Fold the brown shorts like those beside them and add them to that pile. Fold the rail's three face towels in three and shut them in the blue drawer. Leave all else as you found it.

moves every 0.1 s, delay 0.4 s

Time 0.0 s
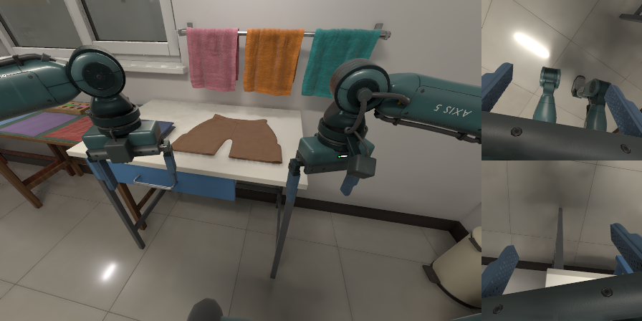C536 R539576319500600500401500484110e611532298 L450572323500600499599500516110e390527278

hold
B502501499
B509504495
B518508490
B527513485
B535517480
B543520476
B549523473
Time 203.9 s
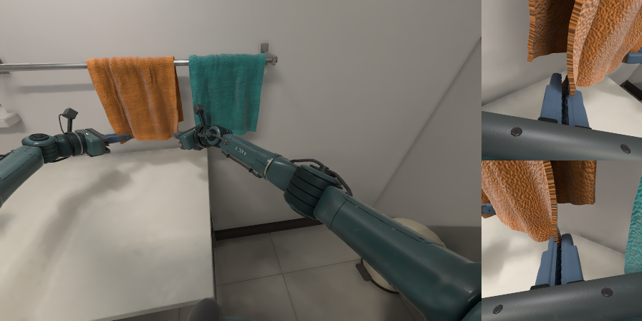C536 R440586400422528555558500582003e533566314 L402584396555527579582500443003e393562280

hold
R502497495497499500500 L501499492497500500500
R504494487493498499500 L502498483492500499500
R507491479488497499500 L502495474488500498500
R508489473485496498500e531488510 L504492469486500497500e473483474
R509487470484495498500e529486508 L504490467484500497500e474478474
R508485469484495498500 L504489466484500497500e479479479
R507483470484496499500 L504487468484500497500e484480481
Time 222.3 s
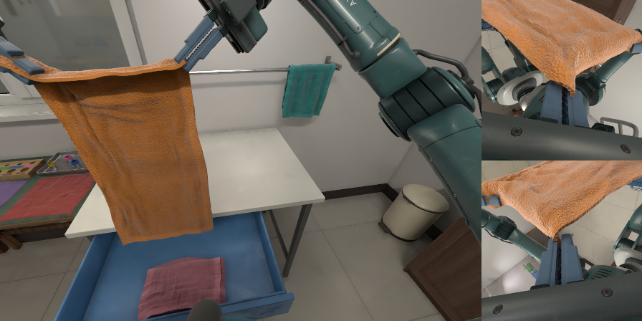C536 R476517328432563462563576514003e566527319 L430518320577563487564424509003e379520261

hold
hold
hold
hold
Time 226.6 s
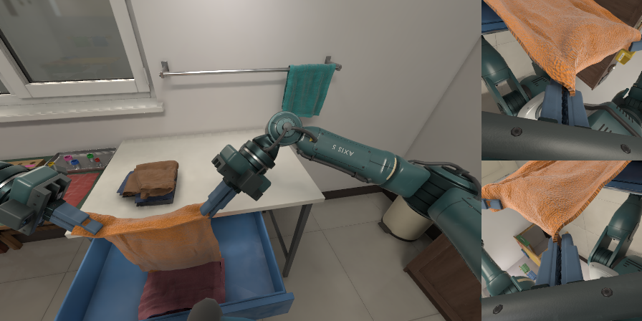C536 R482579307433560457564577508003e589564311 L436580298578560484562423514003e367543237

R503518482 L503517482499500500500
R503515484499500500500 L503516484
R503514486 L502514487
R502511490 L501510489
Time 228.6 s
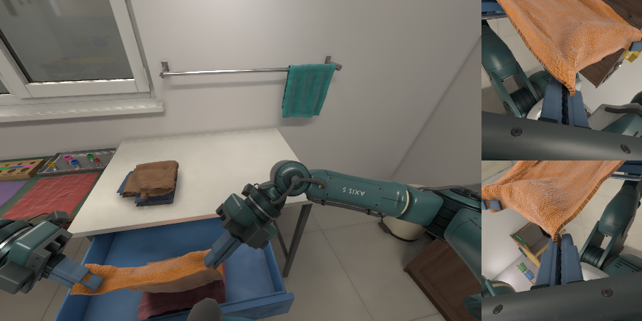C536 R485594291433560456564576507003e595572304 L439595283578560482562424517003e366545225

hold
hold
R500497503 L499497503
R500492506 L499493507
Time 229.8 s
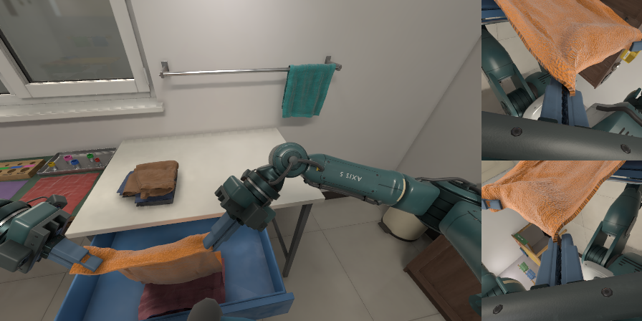C536 R484586298434560456564576507003e593568307 L438587289578560483562424516003e366545229

R498485515 L497485515
R498485515 L498485514
R498485515500500500500 L497486514501500500500
R498486514501500500500 L497486515
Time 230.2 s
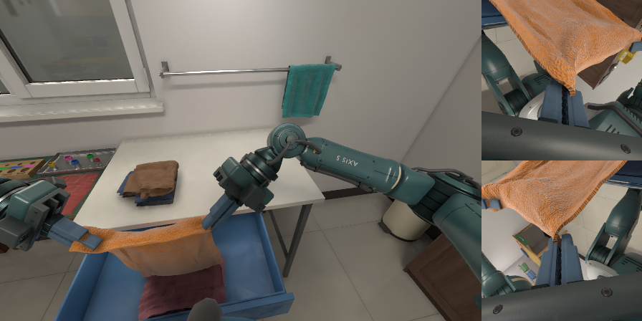C536 R483581303433560456564576508003e591566309 L437582295578560483563424515003e366544233

R497485514 L497485515
R498484514 L498485515501499500500
R498484515501500500500 L498485514
R498484515 L497484514501500500500
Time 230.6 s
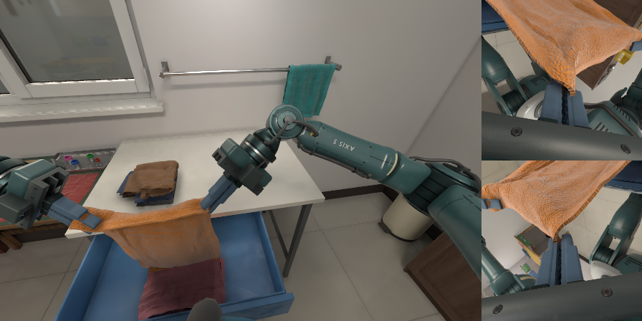C536 R482575309433561457564577508003e588563311 L436576301578561484563423514003e367542238

R497484515 L497484515
R498484515501500501500 L497484515501500500500
R498486515 L497486515
R498487516 L497486516
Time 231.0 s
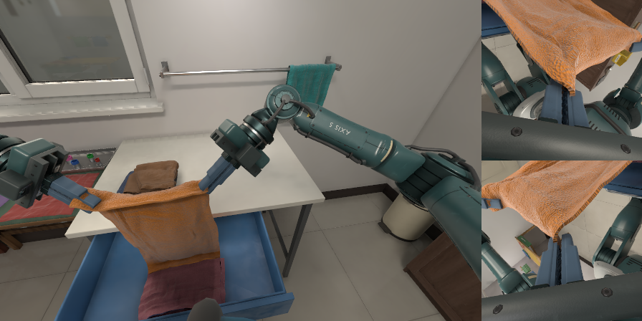C536 R481568316433561458564576509003e585559314 L435569307578561485563423513003e368541243

R497488516 L497488516501500500500e505493512
R497489517501500500500 L497489517e506493514
R498491517 L497492517e506495513
R498494518 L497494518e507495514
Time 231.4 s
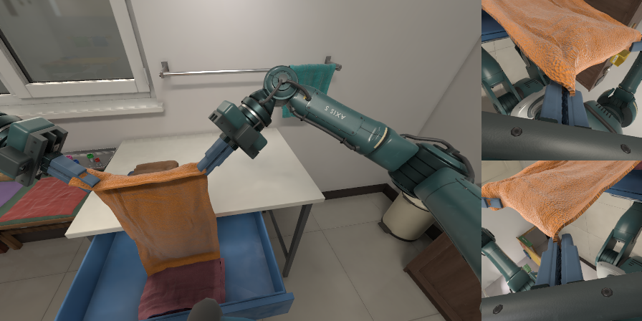C536 R479562322432561459563577510003e581556316 L433563314578561486563423512003e370539248

R497495519 L496495519
R497495520 L496495519
R497496518 L497496518
R497497516 L497497516
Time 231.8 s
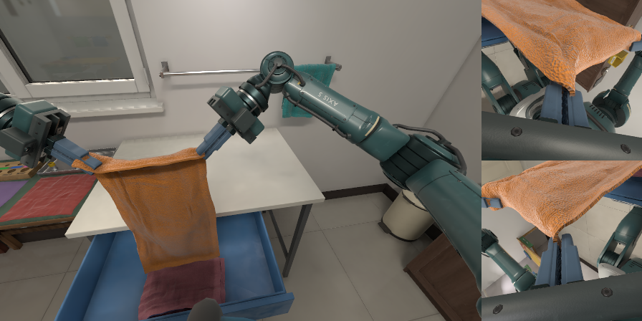C536 R478558329433562459563577511003e577552318 L432559321578561486563423512003e372537255

R498498512 L497498513
R499499509 L498499509
hold
hold
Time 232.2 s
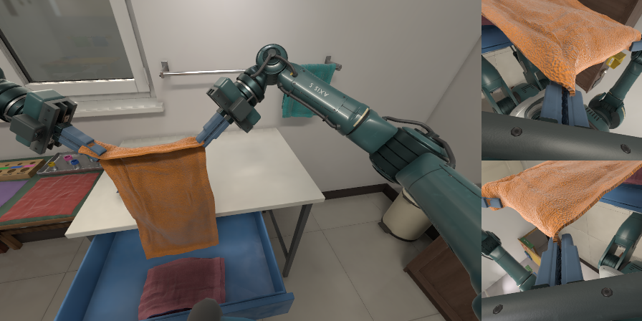C536 R477556338433562459563577511003e571549319 L431557329578561486563423511003e377535263

hold
hold
hold
hold
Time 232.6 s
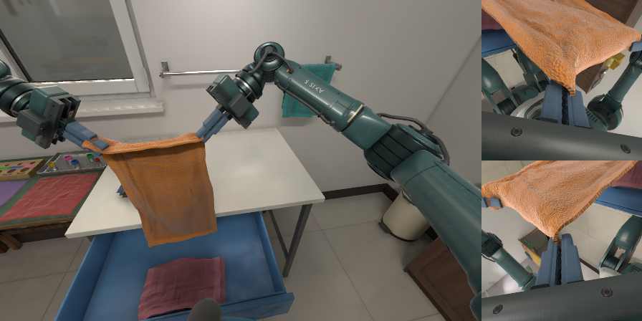C536 R476555340433562459563577511003e569549320 L430556332578561486563423511003e378535265

hold
hold
hold
hold
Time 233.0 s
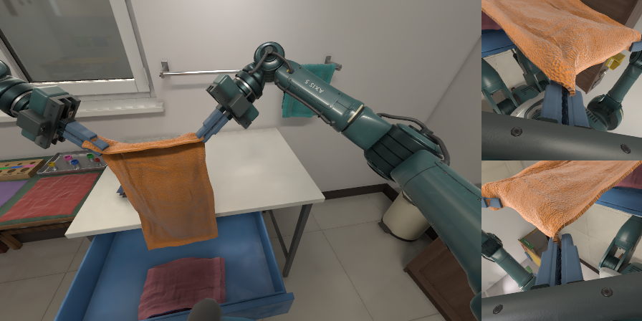C536 R476555340433562460563577511003e569549320 L430556332578561486563423511003e378535265

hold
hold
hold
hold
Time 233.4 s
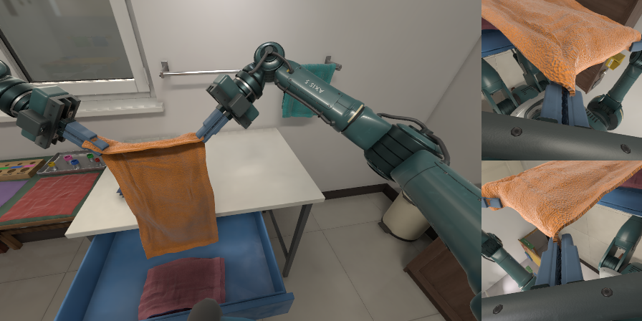C536 R476555340433562460563577511003e569549320 L430556332578561486563423511003e378535265

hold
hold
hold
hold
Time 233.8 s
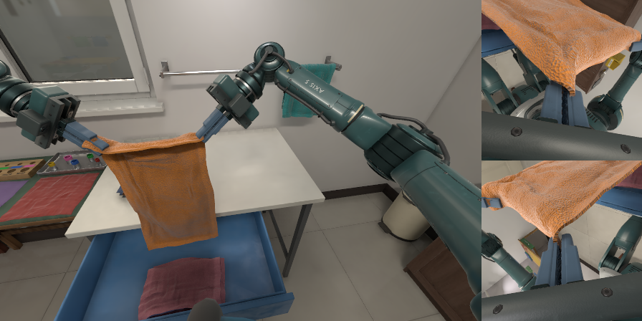C536 R476555340433562460563577511003e569549320 L430556332578561486563423511003e378535265

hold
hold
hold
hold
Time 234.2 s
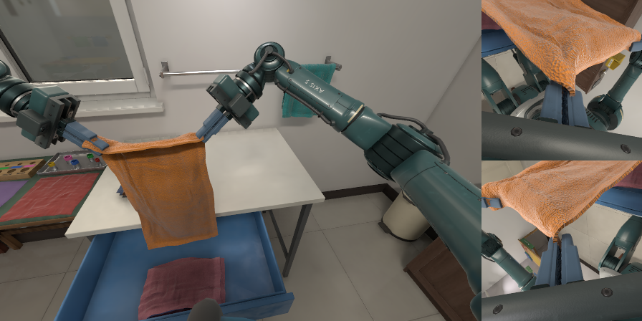C536 R476555340433562460563577511003e569549320 L430556332578561486563423511003e378535265

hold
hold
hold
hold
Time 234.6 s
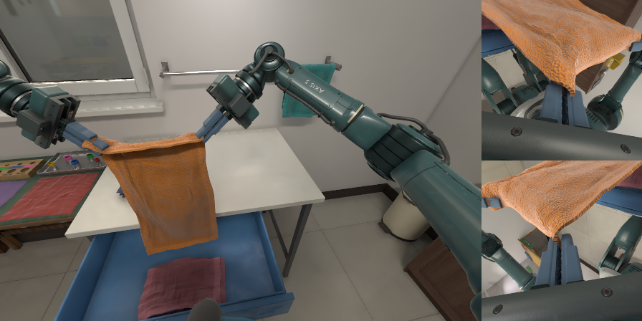C536 R476555340433562460563577511003e569549320 L430556332578561486563423511003e378535265

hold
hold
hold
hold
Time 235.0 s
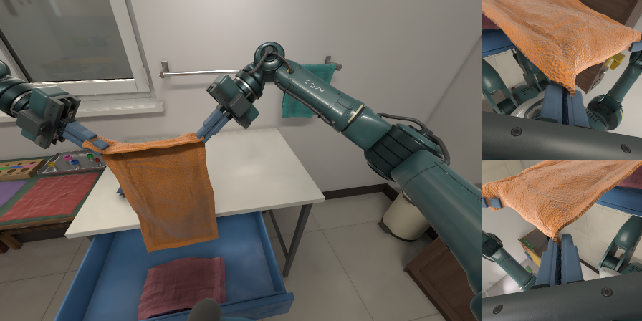C536 R476555340433562460563577511003e569549320 L430556332578561486563423511003e378535265

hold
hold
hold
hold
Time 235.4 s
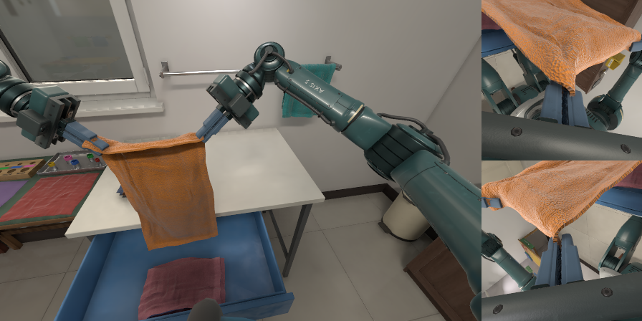C536 R476555340433562460563577511003e569549320 L430556332578561486563423511003e378535265

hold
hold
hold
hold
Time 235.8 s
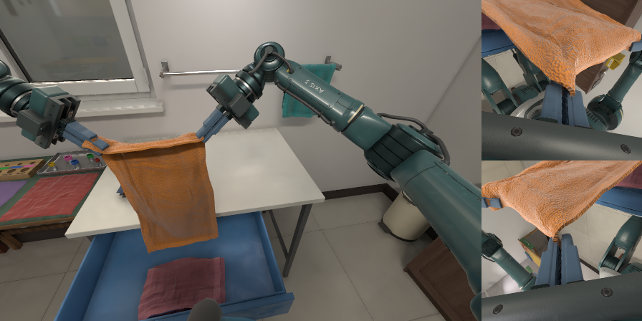C536 R476555340433562460563577511003e569549320 L430556332578561486563423511003e378535265

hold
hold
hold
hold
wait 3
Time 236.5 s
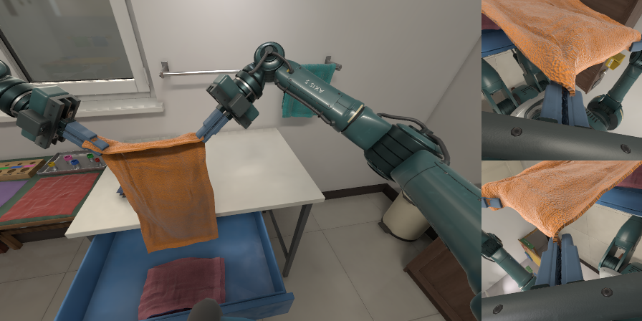C536 R476555340433562460563577511003e569549320 L430556332578561486563423511003e378535265

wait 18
R500505500 L500505499
R500510498 L500510498
R501514496 L500514496500500501500
R501516493 L501516494
R502515491 L502516491
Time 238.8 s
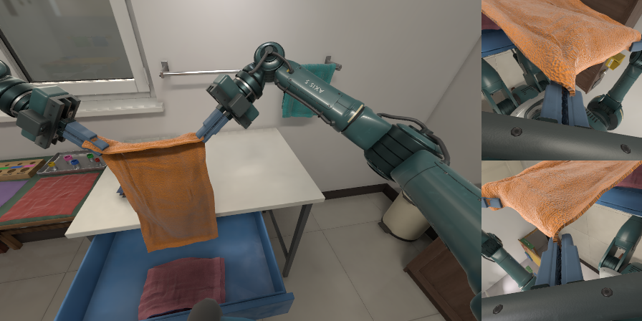C536 R476555340433562460563577511003e569549320 L430556332578561486563423511003e378535265

R502513489 L502514489
R502511486 L502512486
R503510483 L502510483
R503509482 L503509482
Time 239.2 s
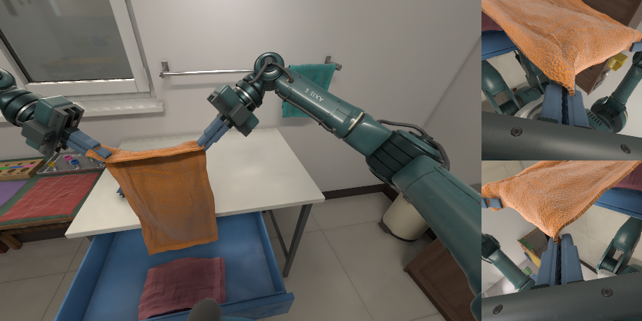C536 R476561338432562460563577511003e571552319 L431562330577562486564424511003e377537263

R503509483 L503508482
R503509483 L503509482499500500500e494499486
R503508483499500500500 L503508483
R504508483 L503508483499500500500
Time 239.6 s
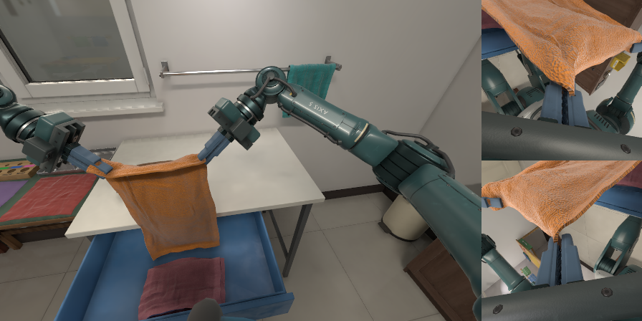C536 R477566333432562460563577511003e576556317 L432567324577562486564424511003e374540258

R503509483499500500500 L502509483
R503510483 L502509483499500499500
R503510483499500499500 L503509483
R503510483 L503509483499500500500
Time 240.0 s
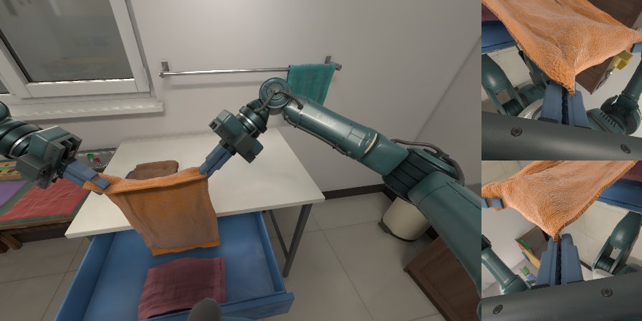C536 R479569325432561459563577511003e580559316 L433571317577562486564424512003e371540251

R503510484 L502510483
R503510484499500500500 L502510484499500500500
R503510484 L503511484
R503511484 L503511484499500500500
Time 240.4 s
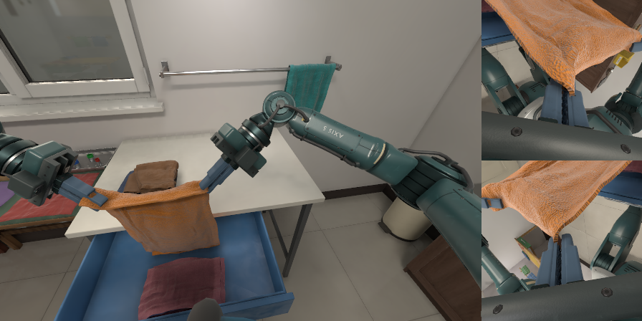C536 R480573318433561459563577510003e584561314 L434574310578561485563423513003e369541245

R503511484 L503511484
R503511485499500500500 L502510484499500500500
R503511485 L502511484
R502511485499500500500 L502511485499500500500
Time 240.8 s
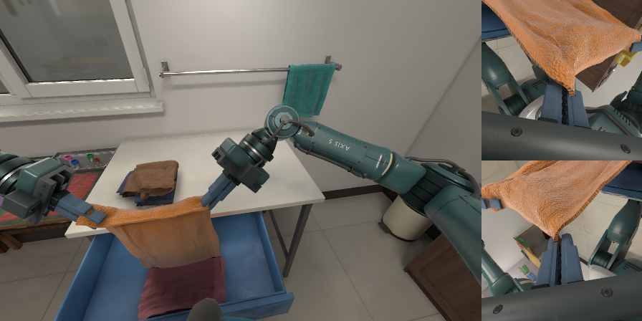C536 R482578310433561458564577509003e588564311 L436579302578561485563424514003e367543238

R502512484 L502512485
R503512485499500499500 L503511485499500500500
R503512485 L503512485
R503512485499500500500 L502512485499500500500
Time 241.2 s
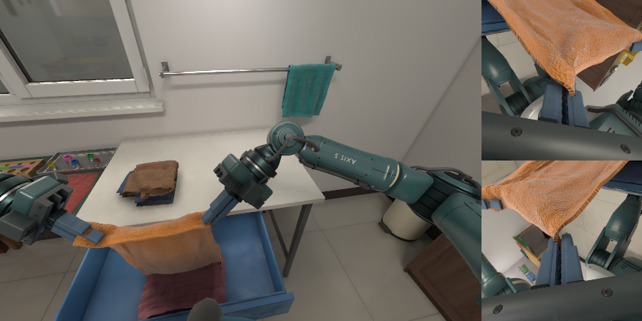C536 R483582304433560458564577509003e591566309 L437583296578561484563424514003e366544234

R502512485499500500500 L502512485498500500500
R502512487 L502511486
R502510489499500500500 L502510488
R502508491 L501508492
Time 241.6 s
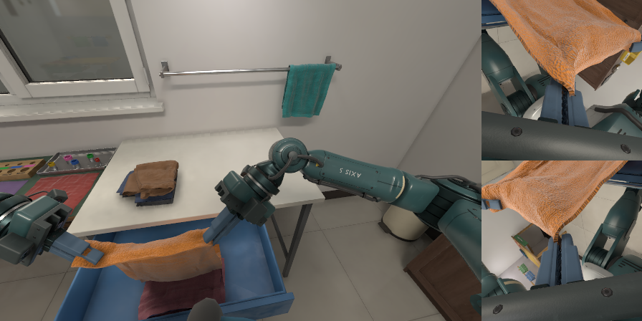C536 R484587298433561457564576508003e593569307 L438588290578561483563424515003e366545229

R501505494499500500500 L501505494
hold
L500501499
L500500500499500499500
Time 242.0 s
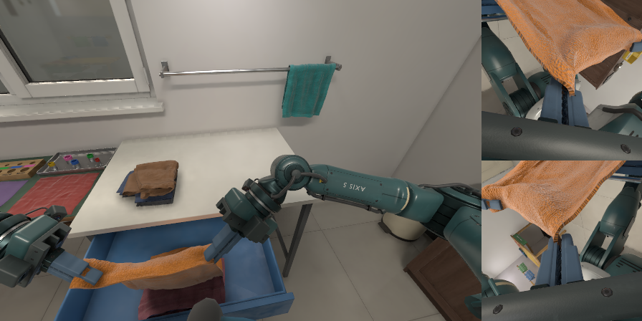C536 R485592292433560456564577507003e596571304 L439594283578560482563424516003e366545225

hold
hold
hold
hold
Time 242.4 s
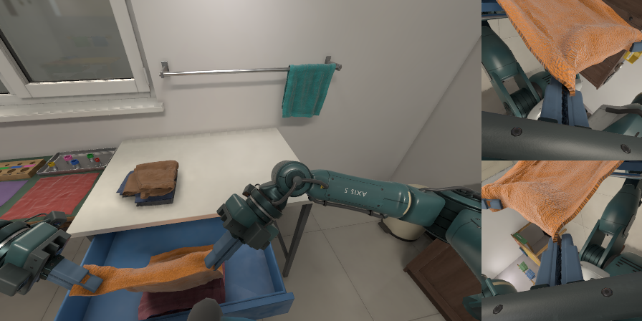C536 R485593291433559455564577506003e596572304 L439595282578560482563424516003e366545224

hold
hold
hold
hold
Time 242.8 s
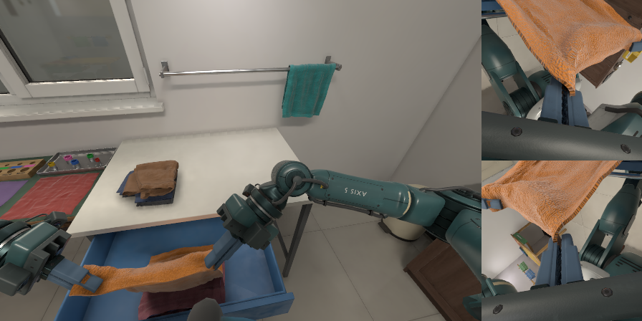C536 R485593291433559455564577506003e596572304 L439595282578560482562424517003e366545225

R501501500
hold
R500500500
hold
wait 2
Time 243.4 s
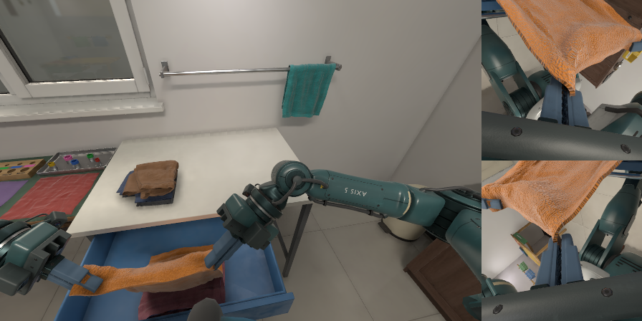C536 R485593291433559455564577506003e596572304 L439595282578560482562424517003e366545225

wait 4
R501500497 L500500497
R501500494499500499500 L501500494
R502501490 L502500491499500500500
R502501489 L503500489
R503500488499500500500 L502500488498500500500
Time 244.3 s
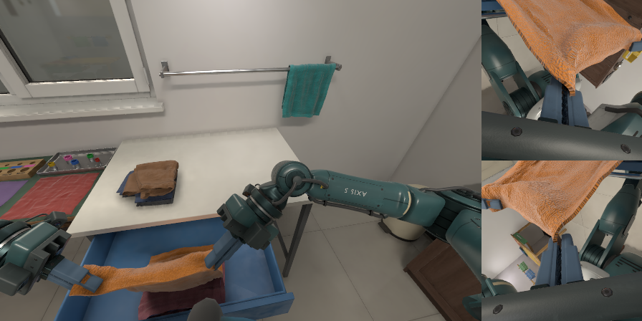C536 R485593291433559455564577506003e596572304 L439594282578560482562424517003e366545224

R502500488498500500500 L502500487
R502500488 L502500489
R502501490499500499500 L502500490499500500500
R501500493 L501500493
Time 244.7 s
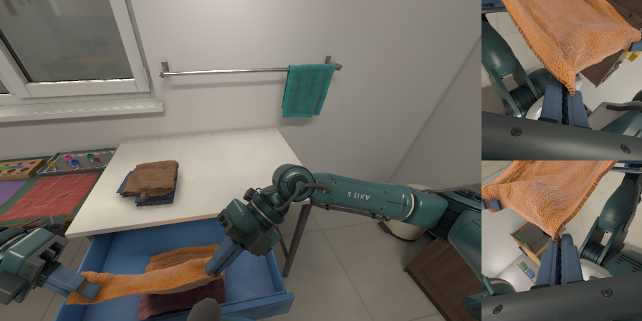C536 R486593286434560455564576506003e597572303 L440595278578560481562424518003e366545221

R501500496 L501500495499500499500
R500500498
R500500499
L500500500
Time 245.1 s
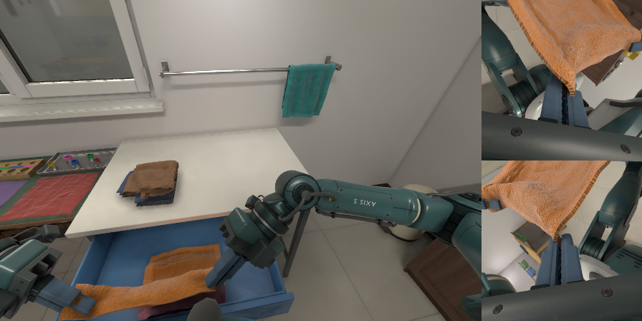C536 R487593282434559454565576504003e598572302 L441595274578559481562424519003e366545218

hold
hold
hold
hold
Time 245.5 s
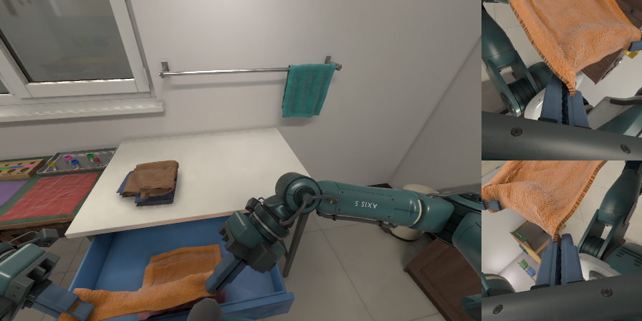C536 R487593281434559454565576504003e598572302 L441595273579558480562424519003e366544217

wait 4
R500500505 L499500505
R499499511 L498499511501500501500
R497498518501501501500 L497499518
R496498522 L496499522501500500500
R496499523 L496499523502500500500
R496499523501500500500 L496499523
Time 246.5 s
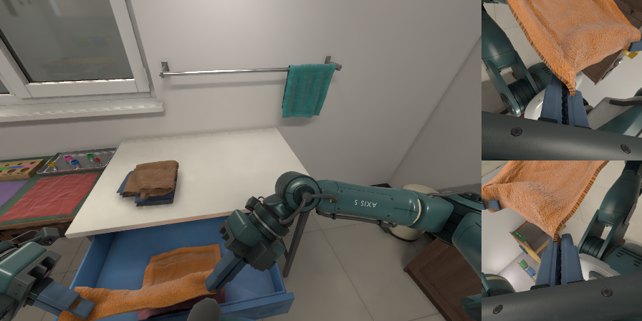C536 R487593282434559454565576505003e598572303 L441595274579559480562424519003e366545218

R497499522502500500500 L496499522502499501500e500498518
R497500522502500500500 L496500522
R497500521502501501500 L496500521502500500500
R496501522 L496501520
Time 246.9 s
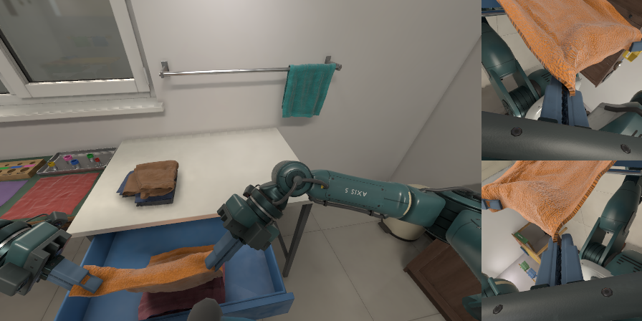C536 R485593291433559455565576505003e596572304 L439594283578560481562424517003e366546225

R497504521 L496503520
R497506520 L497507520
R497509519501500500500 L497510519
R497512519 L496512519501500500500
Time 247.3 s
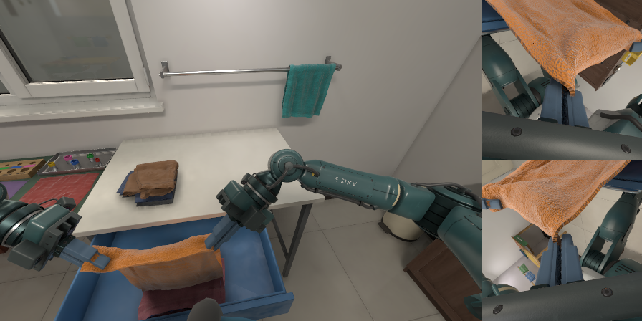C536 R483593302433560457564577507003e592572306 L437594293578560483563424515003e366546234

R497515519 L496514519
R497516519 L497515519
R497516518 L497516518501499501500
R498516517 L496516517
